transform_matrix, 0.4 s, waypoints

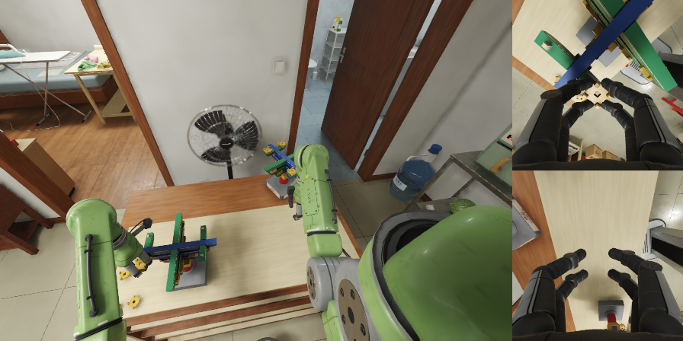R 434 -359 1050, 0 1 -100, -96 27 0, 32, tips 19 -24 147, 18 24 147, -18 24 147, -18 -24 147. L 471 178 1052, 0 -1 -100, -88 -47 0, 10, tips 19 12 147, 18 -14 146, -18 -13 147, -18 12 146. Base. Head -25 45. Camera 107 -35 1682, 64 -30 -70, -42 -91 0
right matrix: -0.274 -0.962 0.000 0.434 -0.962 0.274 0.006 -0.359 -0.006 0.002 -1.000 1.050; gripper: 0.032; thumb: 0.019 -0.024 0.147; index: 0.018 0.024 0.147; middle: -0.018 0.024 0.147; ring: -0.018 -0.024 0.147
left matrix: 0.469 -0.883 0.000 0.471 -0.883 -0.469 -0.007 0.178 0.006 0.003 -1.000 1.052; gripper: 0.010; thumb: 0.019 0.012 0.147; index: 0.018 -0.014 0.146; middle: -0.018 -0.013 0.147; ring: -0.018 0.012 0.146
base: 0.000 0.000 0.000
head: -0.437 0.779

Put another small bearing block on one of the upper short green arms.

right matrix: -0.275 -0.962 0.000 0.434 -0.962 0.275 0.005 -0.359 -0.005 0.002 -1.000 1.050; index: 0.018 0.024 0.146
left gripper: 0.017; thumb: 0.019 0.016 0.147; index: 0.018 -0.018 0.146; middle: -0.018 -0.017 0.147; ring: -0.018 0.016 0.146
head: -0.436 0.779
